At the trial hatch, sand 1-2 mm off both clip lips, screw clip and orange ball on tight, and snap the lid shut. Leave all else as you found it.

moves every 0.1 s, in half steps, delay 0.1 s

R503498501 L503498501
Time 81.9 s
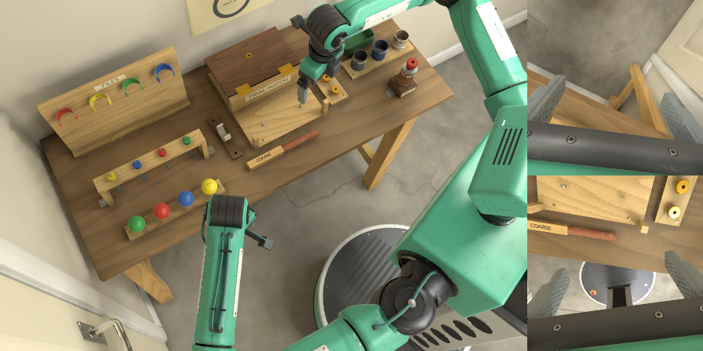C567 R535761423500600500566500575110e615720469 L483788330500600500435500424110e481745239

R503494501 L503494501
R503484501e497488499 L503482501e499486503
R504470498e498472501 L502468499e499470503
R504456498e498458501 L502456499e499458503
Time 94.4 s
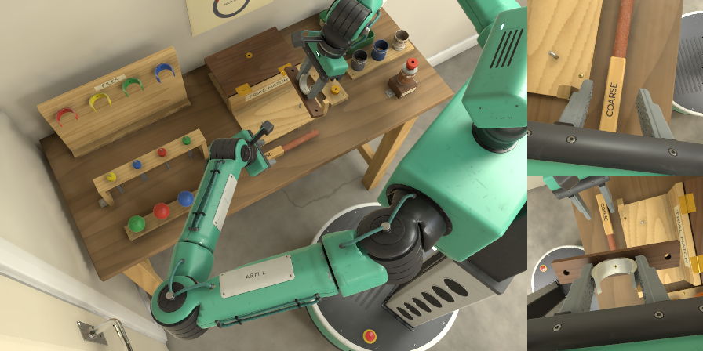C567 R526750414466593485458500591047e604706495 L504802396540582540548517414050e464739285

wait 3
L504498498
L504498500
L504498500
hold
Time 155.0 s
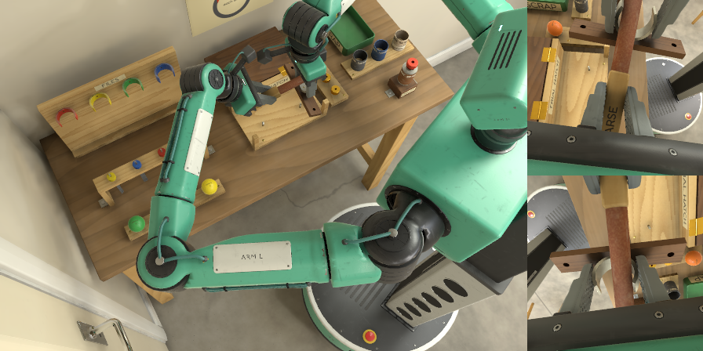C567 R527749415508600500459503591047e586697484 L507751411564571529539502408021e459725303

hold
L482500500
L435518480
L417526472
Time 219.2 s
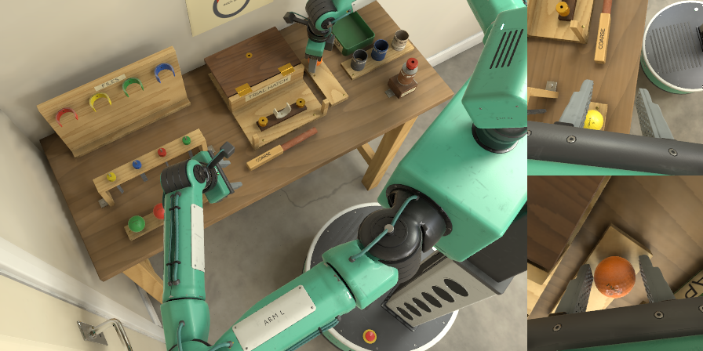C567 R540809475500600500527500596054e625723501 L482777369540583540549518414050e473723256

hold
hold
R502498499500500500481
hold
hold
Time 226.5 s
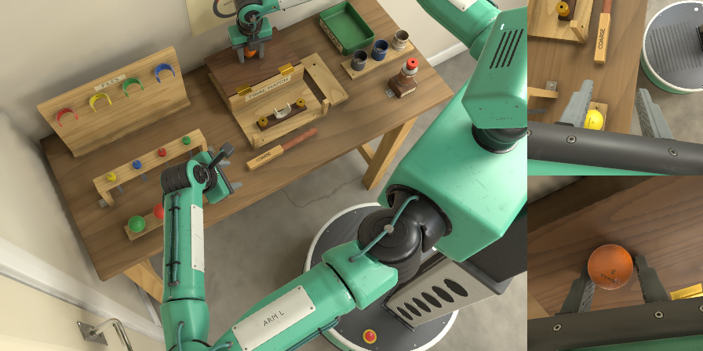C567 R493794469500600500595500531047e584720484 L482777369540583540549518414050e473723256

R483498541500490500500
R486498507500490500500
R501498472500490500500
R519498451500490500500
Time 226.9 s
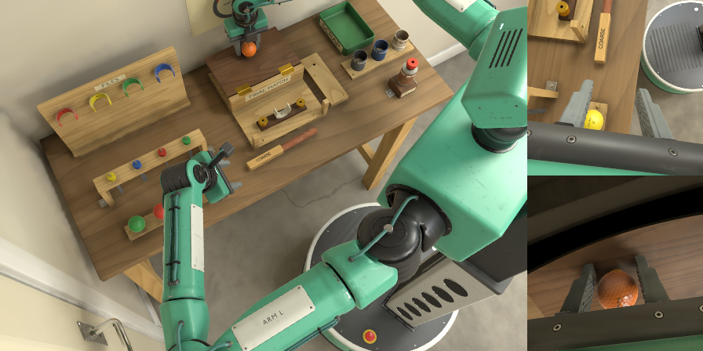C567 R490794476501600500592500538046e582721483 L482777369540583540549518414050e473723256

R527498465501490502500
R523498497500490500500
R503498532500490500500
R483498550500490500500
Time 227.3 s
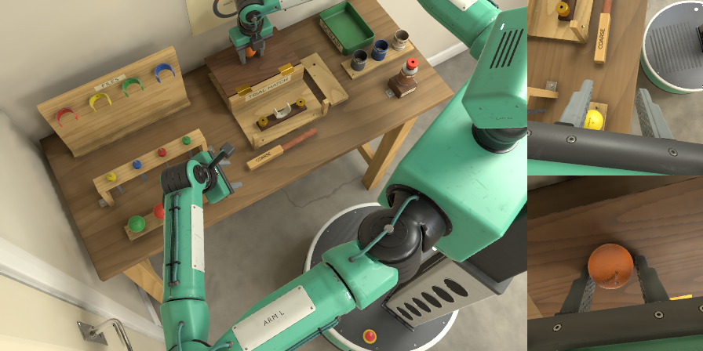C567 R494794470500600500589500545047e584720485 L482777369540583540549518414050e473723256

R477498537500490500500
R485498506500490500500
R507498471500490500500
R528498454500490500500
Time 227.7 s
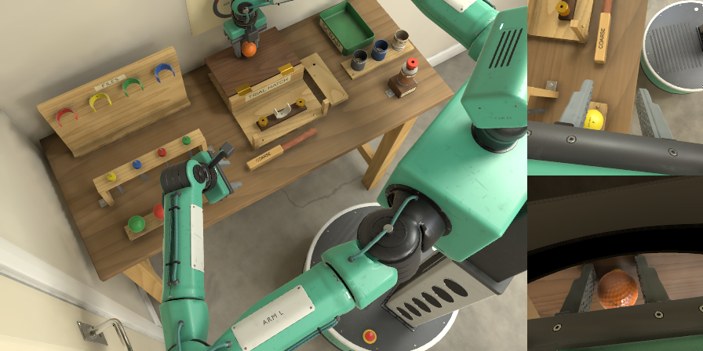C567 R489794475500600500585500552046e581721482 L482777369540583540549517414050e473723256

R531498470500490500500
R523498501500490500500
R499498532500490500500
R475498547500490500500
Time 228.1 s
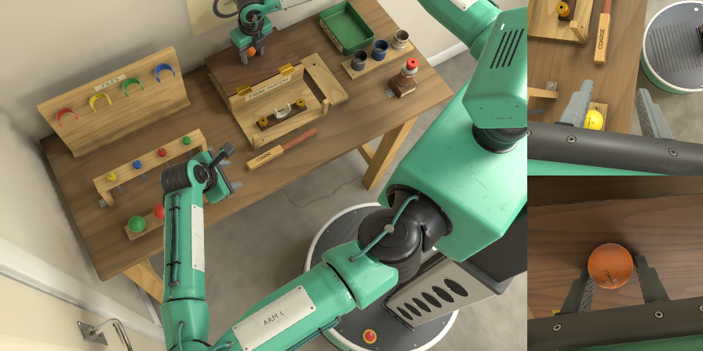C567 R494794470500600500581499559047e585720485 L482777369540583540549518414050e473723256

R472498533500490500500
R483498502500490500500
R510498472500490500500
R535498459501490502500e519488515
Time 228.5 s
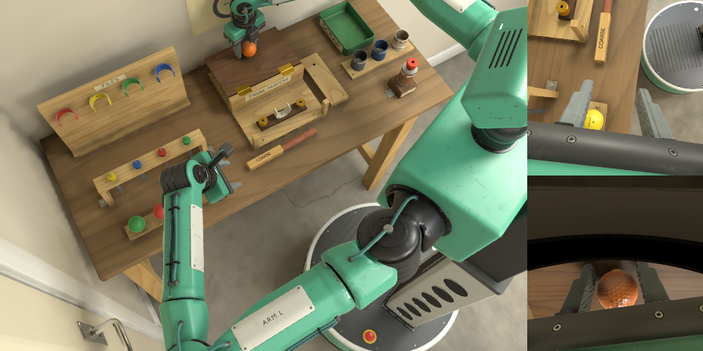C567 R489794475501600500576499565046e581721482 L482777369540583540549517414050e473723256

R538498473501490502500e523490517
R524496503500490500500
R494498531497490499500
R468498542500490500500
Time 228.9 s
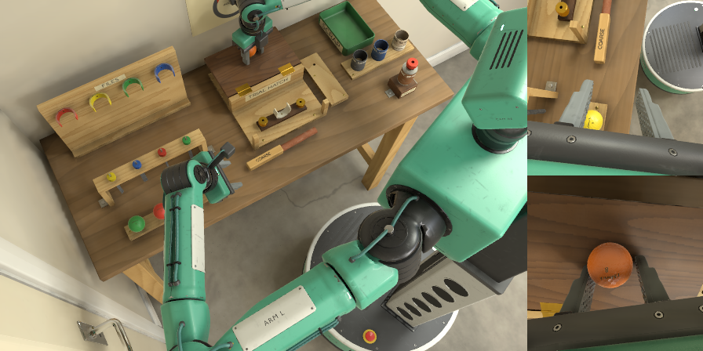C567 R494794471500600500570500572047e584720485 L482777369540583540549518414050e473723256

R468498528500490500500
R484498499500490500500
R516498474500490500500
R540498465501490502500
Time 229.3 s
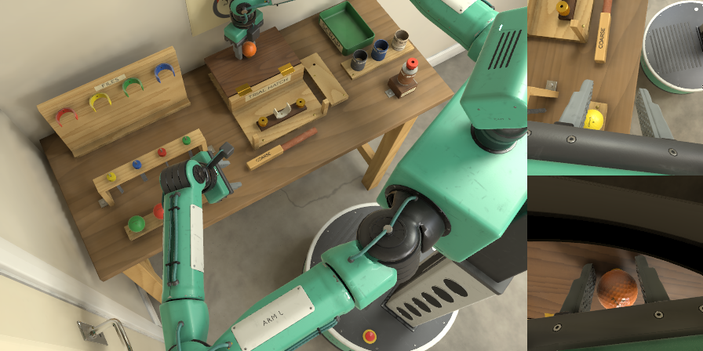C567 R489794474501600500564500577047e582720483 L482777370540583540549517414050e473723256

R542498480501490502500
R522498507500490500500
R487498527
R462498536
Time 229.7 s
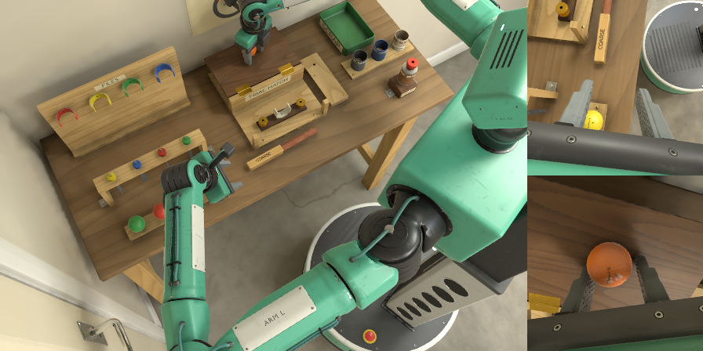C567 R495794471500600500559500581047e586720486 L482776369540583540549518414050e473723256

R465498523
R484498499
R518498475
R543498466
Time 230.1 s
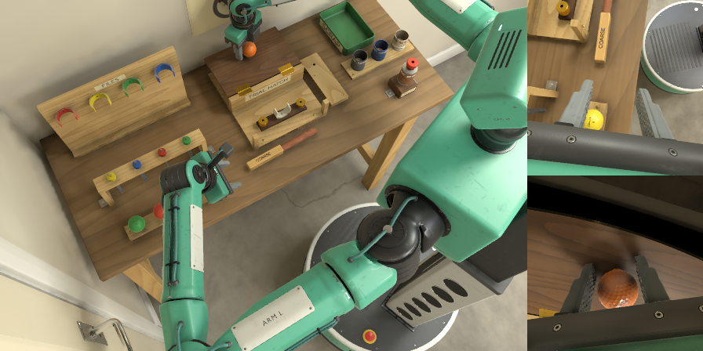C567 R489794474501600500558500581046e580721482 L482777369540583540549517414050e473723256

R540498481
R522498507
R488498529
R462498536
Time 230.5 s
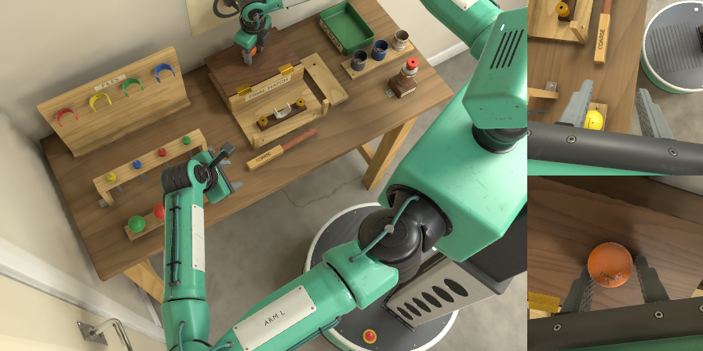C567 R495794471500600500558500582047e584720485 L482777369540583540549518414050e473723256

R465498523
R486498499
R518498475
R543498466
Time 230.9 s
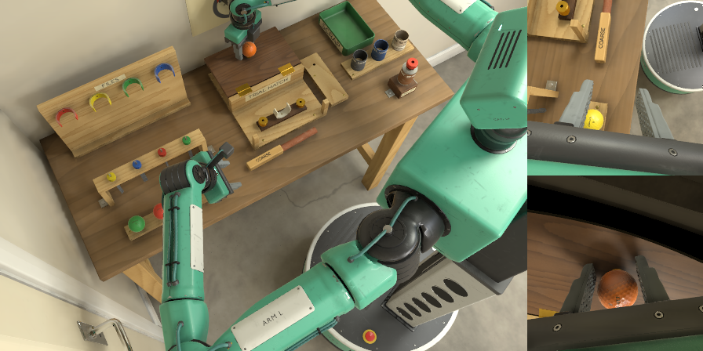C567 R489794474501600500558500581046e581721482 L482777369540583540549517414050e473723256

R542498480
R522498507
R486498530
R462498536
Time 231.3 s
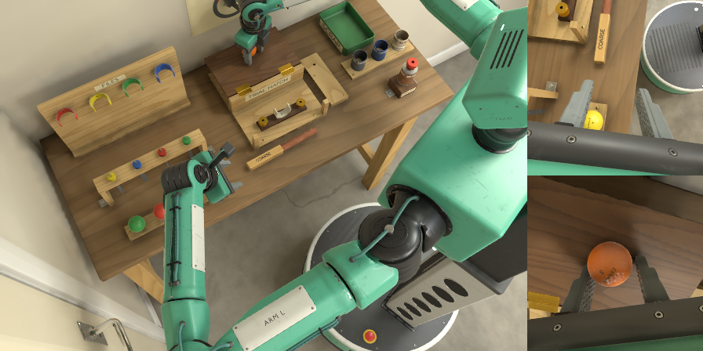C567 R495794471500600500558500581047e586720486 L482776369540583540549518414050e473723256

R465498523
R486500499
R518498475
R543496466
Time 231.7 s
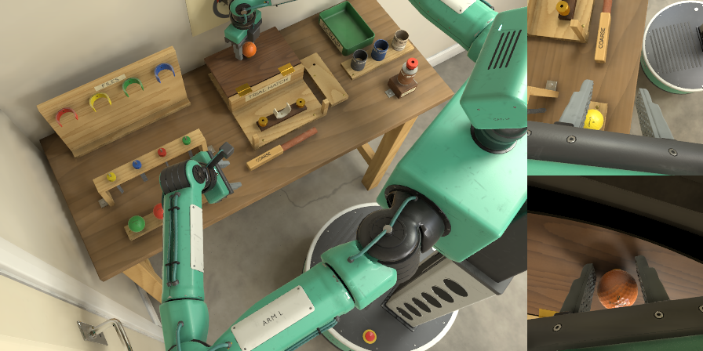C567 R489795474501600500558500581046e582721483 L482777370540583540549517414050e473723256

R540496481
R523498506
R500500521
R484500522
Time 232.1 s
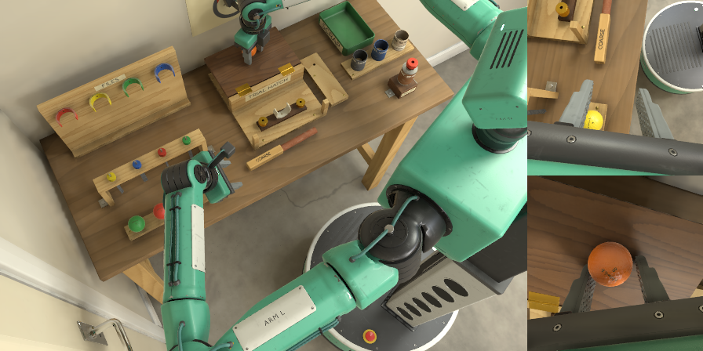C567 R495794471500600500558500581047e586720486 L482776369540583540549518414050e473723256

R485500515
R493500504
R500498500
hold
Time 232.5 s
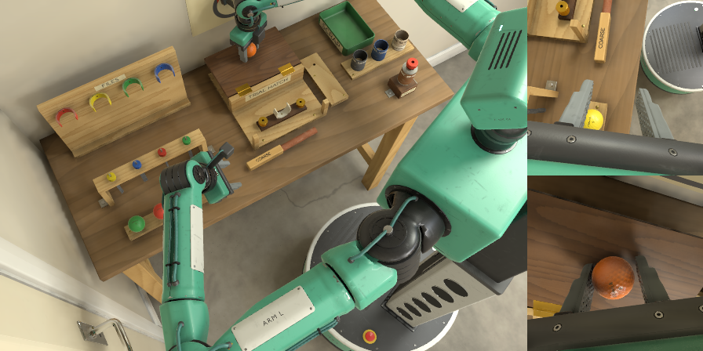C567 R492794473500600500558500581046e583721484 L482777369540583540549518414050e473723256

hold
hold
R501498502
R493498513
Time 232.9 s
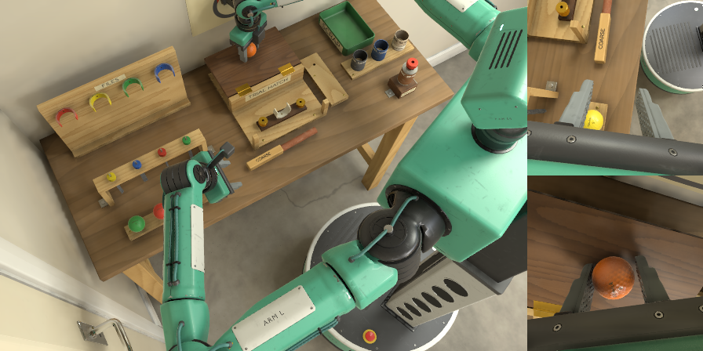C567 R492794473500600500558500581046e583721484 L482777369540583540549518414050e473723256

R486498521
R486498512
R492498493
R518498475e505492504
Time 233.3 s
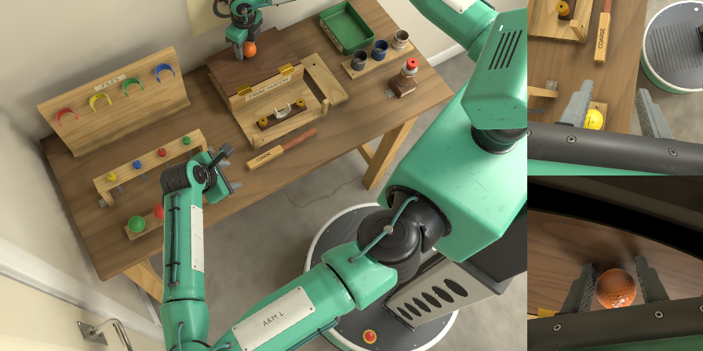C567 R489794475501600500558500581046e581721482 L482777369540583540549518414050e473723256

R543498466 Le497496506
R542498480
R522498507 L504496498500500500500
R487498527 L502500499
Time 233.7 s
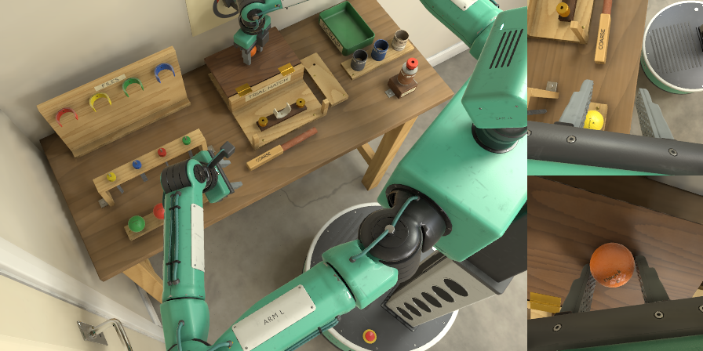C567 R495794471500600501558500581046e585719485 L482776369540583540549518414050e473722256

R462498536
R465498523
R486500499
R518498475
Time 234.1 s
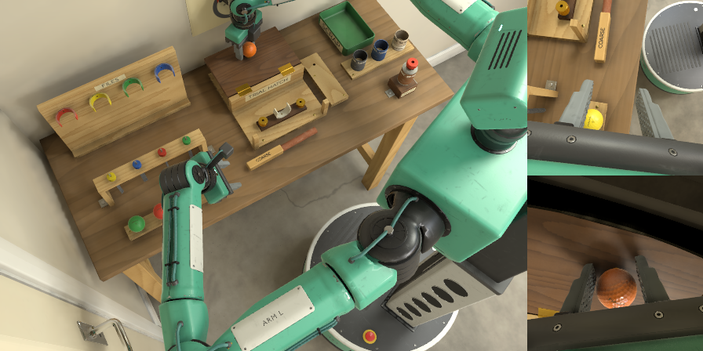C567 R489794475501600500558500581046e581720482 L482777369540583540549517414050e473723256

R543496466
R541496483
R522498507
R487498527
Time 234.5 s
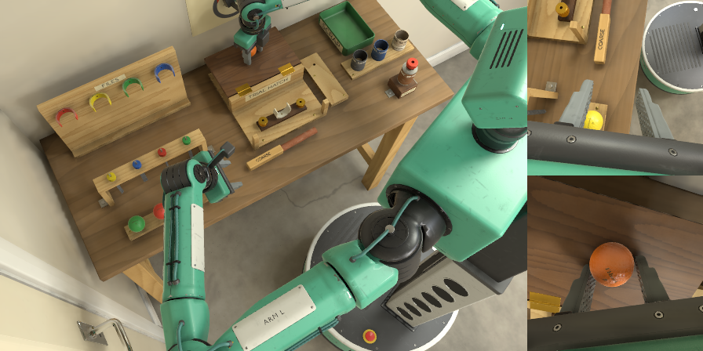C567 R495794471500600501558500581046e585719485 L482777369540583540549517414050e473723256

R462500536
R465500523
R486500499
R516498475
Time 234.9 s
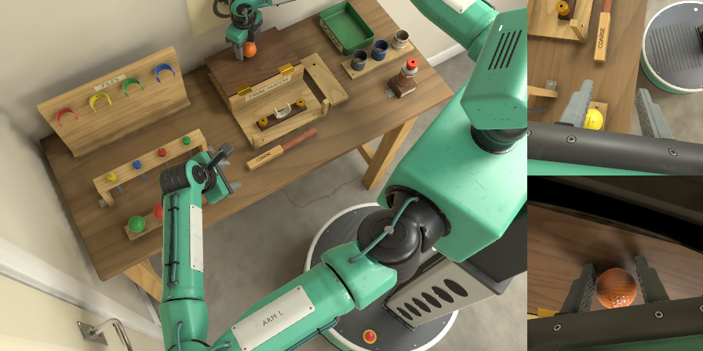C567 R489795474501600500558500581046e580721482 L482777369540583539549517414050e473723256

R541496467
R542496480
R523496506
R488498529
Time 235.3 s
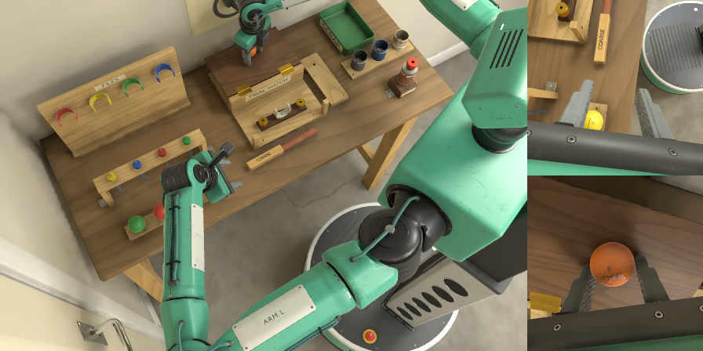C567 R495794470500600501558500581046e585720485 L482777369540583540549517414050e473723256

R461500537
R463500524
R486498499
R518498475
